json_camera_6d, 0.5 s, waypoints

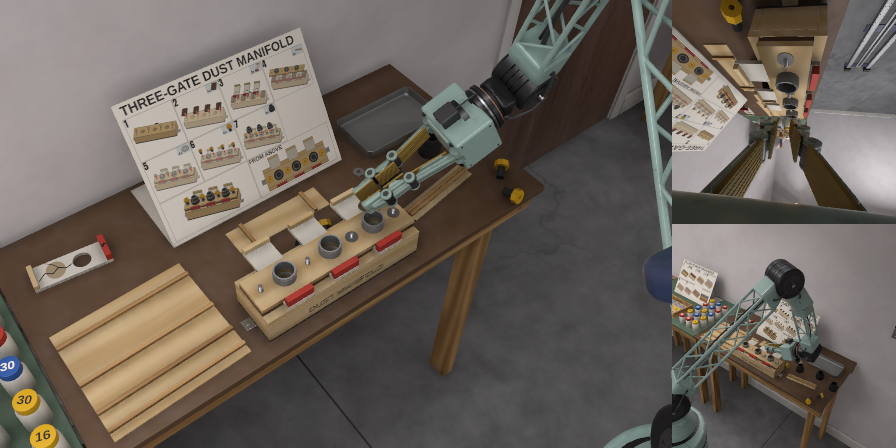R 64 -53 1269, -79 61 9, 46 68 -57, 22. Camera 1117, 1 -64 -77
{"arm": {"position": [0.064, -0.053, 1.269], "rotation": [0.410, 0.410, 0.815, 0.456, 0.682, -0.572], "gripper": 0.022}}

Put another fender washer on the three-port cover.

{"arm": {"position": [-0.025, 0.015, 1.253], "rotation": [0.333, 0.400, 0.854, 0.580, 0.627, -0.520], "gripper": 0.012}}
